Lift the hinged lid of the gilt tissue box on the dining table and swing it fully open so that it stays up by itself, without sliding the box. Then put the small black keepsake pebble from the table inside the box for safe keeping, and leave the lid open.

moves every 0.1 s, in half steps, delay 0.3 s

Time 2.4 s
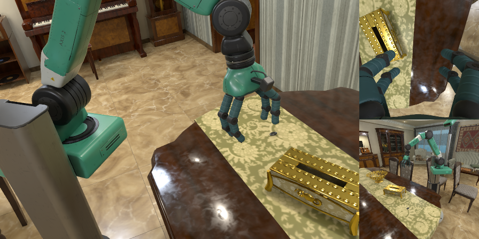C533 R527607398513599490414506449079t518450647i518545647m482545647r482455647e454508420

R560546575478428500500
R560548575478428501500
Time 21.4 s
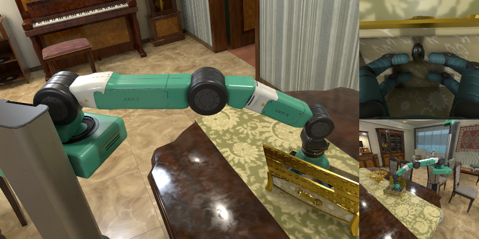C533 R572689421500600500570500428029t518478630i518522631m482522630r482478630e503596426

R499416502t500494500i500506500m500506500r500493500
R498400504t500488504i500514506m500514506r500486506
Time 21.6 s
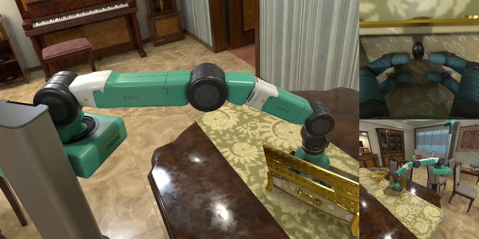C533 R572685421500600500570500428029t518478630i518522631m482522630r482478630e503593426

R498392506i500513505
R495390513t500493503i500509504m500509504
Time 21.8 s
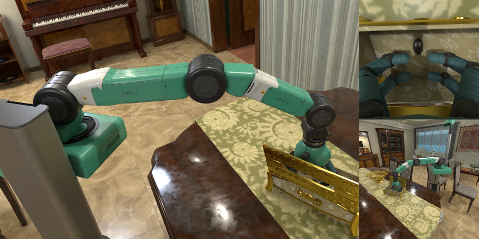C533 R572678421501600500570500428029t518477630i518522631m482522630r482478630e503587426

R491394520
R491408522
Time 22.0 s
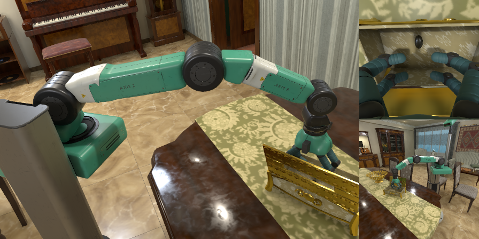C533 R572668421501600500570499428045t518469633i518530634m482530634r482470633e502579426

R493424517r500499500
R498446510
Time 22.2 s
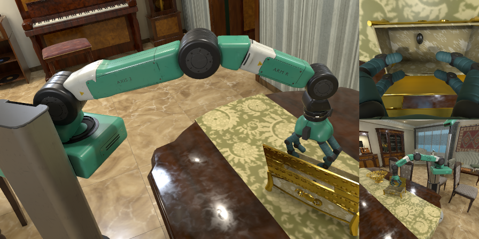C533 R571657422501600500570499428054t518465634i518535636m482535636r482465636e501571427

R498466504
R499484502t500499501
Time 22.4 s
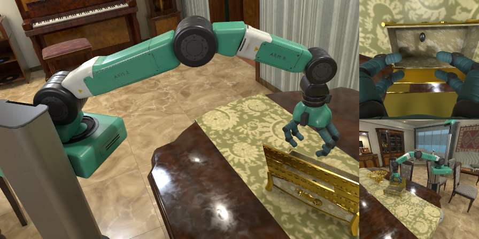C533 R570648425501600500570499428055t518465634i518536636m482536636r482465636e499563428

hold
Rt500499501
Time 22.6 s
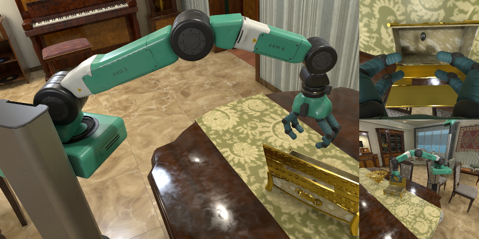C533 R570643425501600500570499428055t518465634i518536636m482536636r482464636e498560429

hold
hold
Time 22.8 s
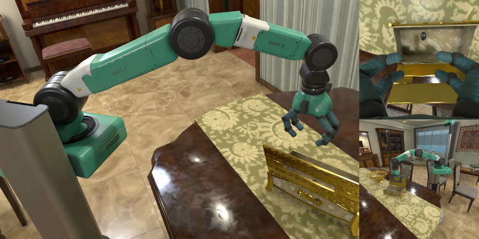C533 R570642426500600500570500428055t518464635i518536636m482536636r482464636e497559429

hold
hold
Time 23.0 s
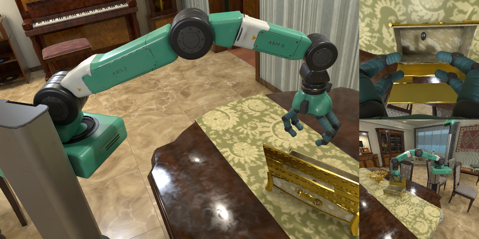C533 R570642426500600500570500428056t518464636i518536636m482536636r482464636e497559429

hold
hold
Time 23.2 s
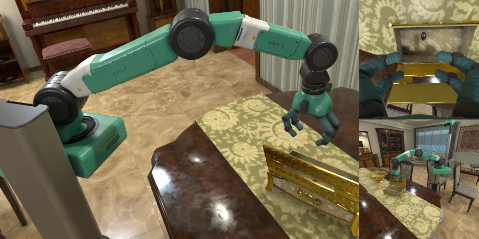C533 R570642426500600500570500428056t518464636i518536636m482536636r482464636e497559429

hold
hold
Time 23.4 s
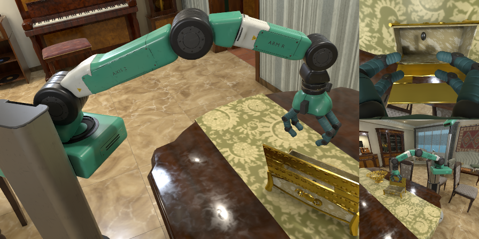C533 R570642425500600500570500428056t518464636i518536636m482536636r482464636e497559429

hold
hold
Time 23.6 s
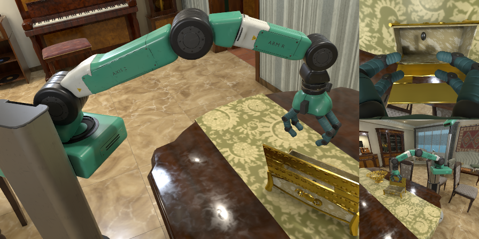C533 R570642425500600500570500428056t518464636i518536636m482536636r482464636e497559429

done
